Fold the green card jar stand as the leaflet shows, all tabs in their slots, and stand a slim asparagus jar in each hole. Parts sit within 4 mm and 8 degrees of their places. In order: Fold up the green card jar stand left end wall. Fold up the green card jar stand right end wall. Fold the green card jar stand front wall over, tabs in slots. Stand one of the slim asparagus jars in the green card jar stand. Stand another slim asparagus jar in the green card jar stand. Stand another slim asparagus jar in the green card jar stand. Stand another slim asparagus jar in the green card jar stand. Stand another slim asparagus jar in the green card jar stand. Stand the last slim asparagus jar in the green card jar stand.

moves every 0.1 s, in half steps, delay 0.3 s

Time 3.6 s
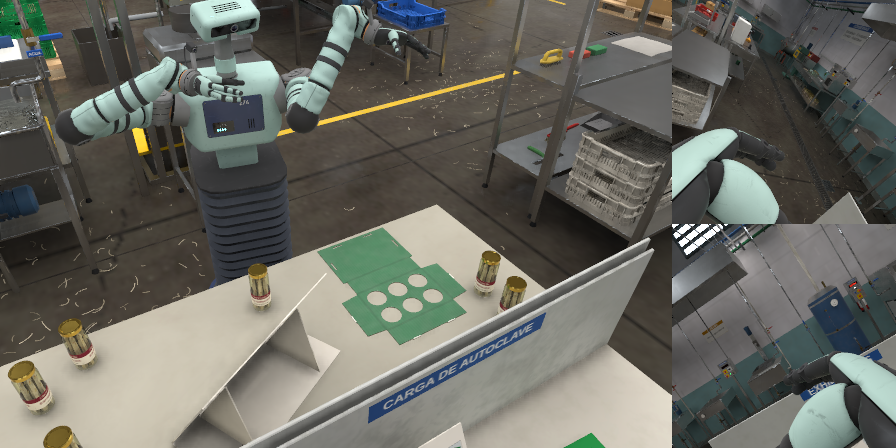C537 R441617540599514510512490401080t513490603i518589604m503590605e331645546 L549609581547526416417481448081t513510603i518411604m503411605e475652576

hold
E491512
E472538
E448570
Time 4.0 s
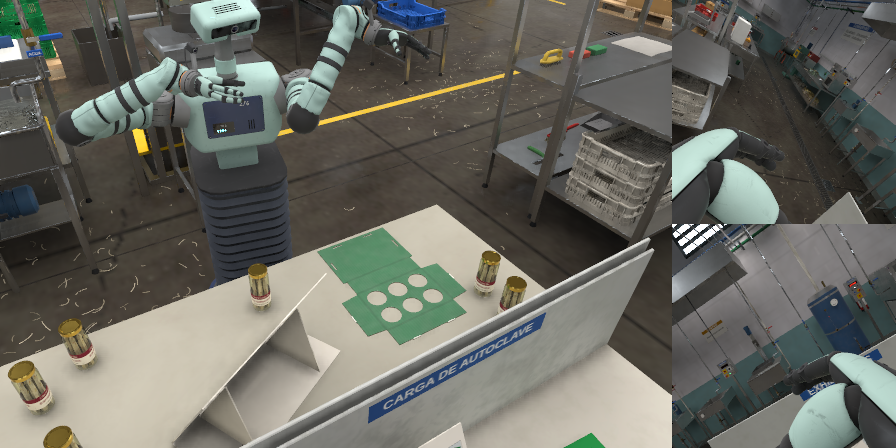C537 R442617540599514510512490401080t513490603i518589604m503590605e331645546 L549609581547526416417481448081t513510603i518411604m503411605e475652576

E431593
E427599
E438585
E460554
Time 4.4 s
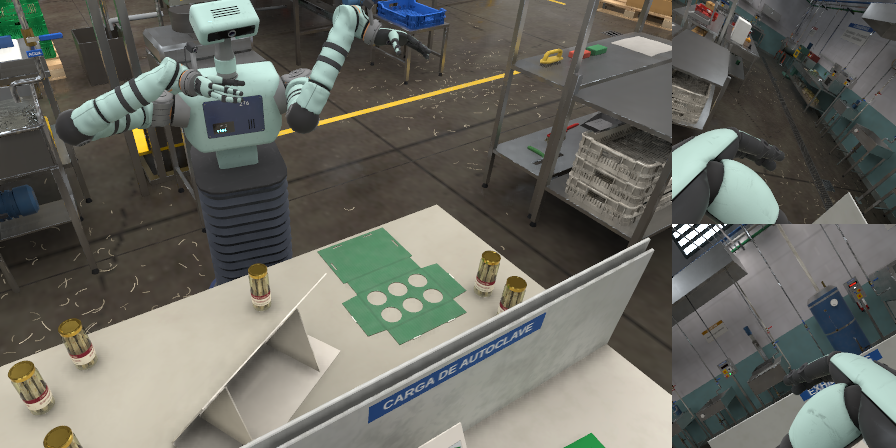C537 R441617540599514510511490401080t513490603i518589604m503590605e331645546 L549609581547526416417481448081t513510603i518411604m503411605e475652576

hold
hold
hold
hold
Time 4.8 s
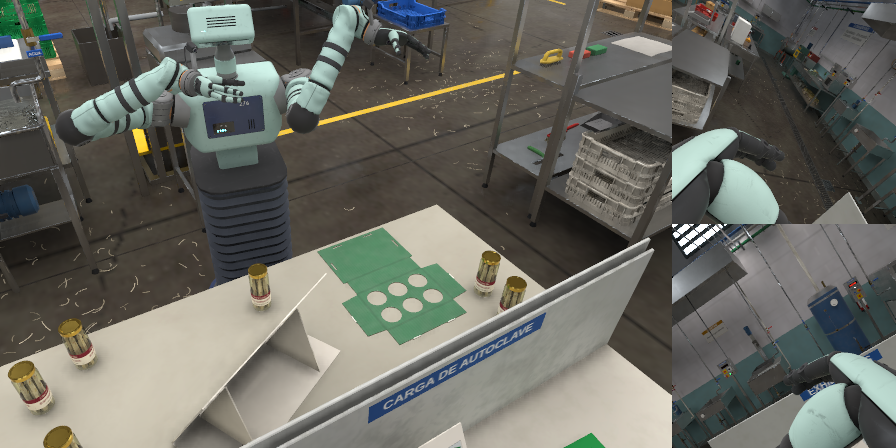C537 R441617540599514510512490401080t513490603i518589604m503590605e331645546 L549609581547526416417481448081t513510603i518411604m503411605e475652576

hold
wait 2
B503506503
B508516507
R512498503502500500500 B514526512
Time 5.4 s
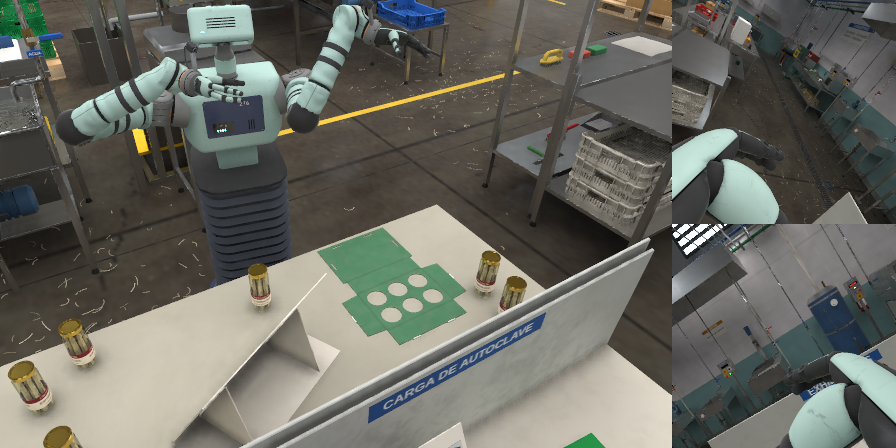C537 R441617540599514510512490401080t513490603i518589604m503590605e331645546 L549609581547526416417481448081t513510603i518411604m503411605e475652576

B519535517
B523544521
B526550523
B528554525
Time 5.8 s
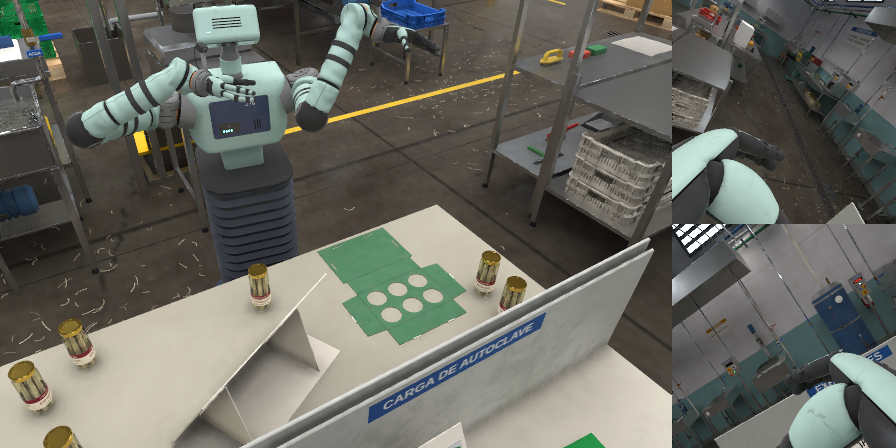C537 R452616539598513513514491401080t513490603i518589604m503590605e341645543 L558608584549526417418481446081t513510603i518411604m503411605e484652577

B528556527
B528556527
B527553525
B525548522
